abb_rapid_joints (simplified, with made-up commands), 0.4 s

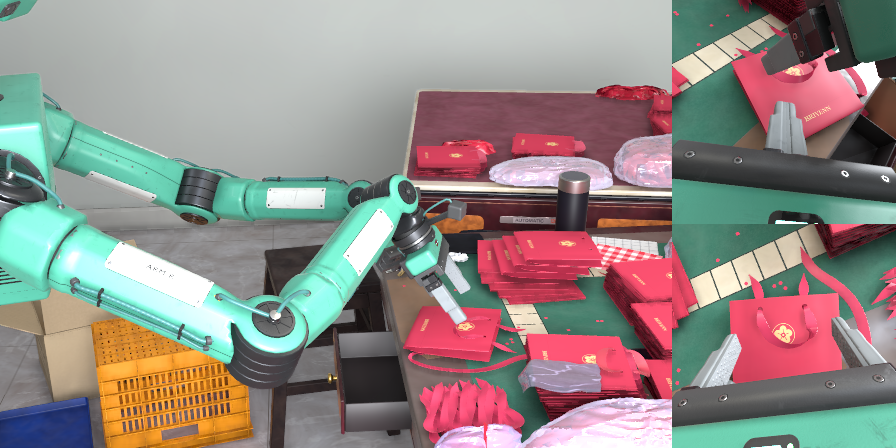R joints 63 29 -60 85 -148 91 69, 769 -238 833, 51 -26 -82, -46 -89 0, 98. L joints 58 4 -55 62 75 -47 146, 757 -151 815, 31 -79 -53, -93 -36 -1, 0. Torso joints 523. Camera 188 -1483 1549, 26 88 -39, 96 -29 -2
T_ROB_R: MoveAbsJ [63.5,29.3,-59.7,84.5,-148.5,91.3,69.4], v10, fine, tool0;
T_ROB_R: g_MoveTo 98.0;
T_ROB_L: MoveAbsJ [58.4,4.0,-55.2,62.3,75.0,-46.9,146.0], v10, fine, tool0;
T_ROB_L: g_MoveTo 0.0;
Set_torso [522.6];

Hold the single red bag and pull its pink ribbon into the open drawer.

T_ROB_R: MoveAbsJ [62.5,29.1,-61.2,82.0,-149.0,87.9,69.8], v80, fine, tool0;
T_ROB_L: MoveAbsJ [56.5,2.4,-55.1,59.0,75.4,-44.9,142.4], v80, fine, tool0;
T_ROB_L: g_MoveTo 0.4;
Set_torso [523.6];
